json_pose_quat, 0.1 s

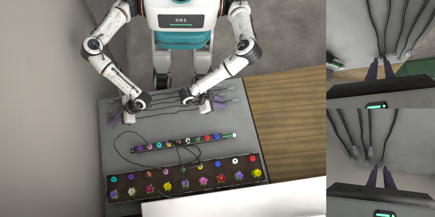R 544 -329 831, 14 -70 -70, 98 20 0, 20. L 438 213 825, -15 69 -71, -98 -20 0, 20. Base. Camera 919 28 2081, -33 -8 -94, -5 100 -6
{"right": {"position": [0.544, -0.329, 0.831], "rotation": [0.297, 0.586, 0.714, -0.243], "gripper": 0.020}, "left": {"position": [0.438, 0.213, 0.825], "rotation": [0.239, -0.717, 0.583, 0.297], "gripper": 0.020}, "base": [0.000, 0.000, 0.000]}

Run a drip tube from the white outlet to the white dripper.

{"right": {"position": [0.544, -0.329, 0.826]}, "left": {"position": [0.443, 0.214, 0.823], "rotation": [0.239, -0.717, 0.584, 0.297]}}
